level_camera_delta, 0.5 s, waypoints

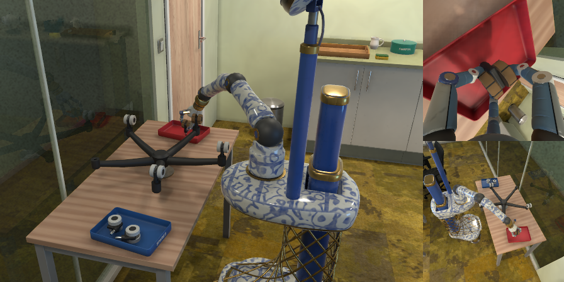R -122 905 2053, -38 86 34, 0 -36 93, 46, tips 0 -28 146, 32 18 145, -24 14 146. Base. Camera 967, 0 44 90, 100 -1 0

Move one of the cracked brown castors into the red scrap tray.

R507503496499498500505t500497500i502501500m497501500 B500500500
